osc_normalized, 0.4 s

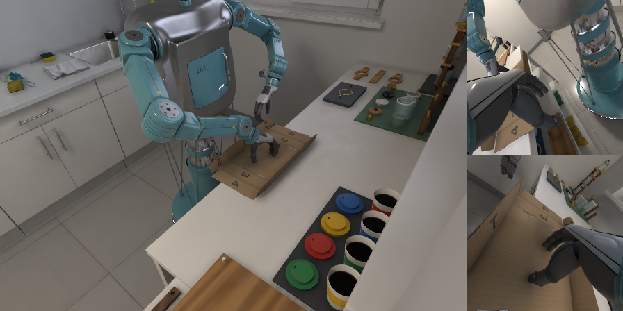R 397 -25 16, 1 0 -100, 35 94 1, 67, tips 15 7 125, 21 89 125, 4 88 125. L 241 202 39, 0 0 -100, -7 100 0, 60, tips 15 -9 125, 21 -84 125, 4 -85 125. Base. Camera 902 -749 743, -52 57 -63, 78 63 -7

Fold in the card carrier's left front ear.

[0.000, 0.000, 0.000, 0.000, 0.000, 0.000, -0.63, 0.000, -0.007, -0.006, 0.000, 0.000, 0.000, 0.000, 0.000, 0.000, 0.193, 0.012, 0.002, 0.000, 0.000, 0.000, -0.25, 0.000, 0.000, 0.000, 0.000, 0.000, 0.000, 0.000, 0.000, 0.000, 0.000, 0.000, 0.000]
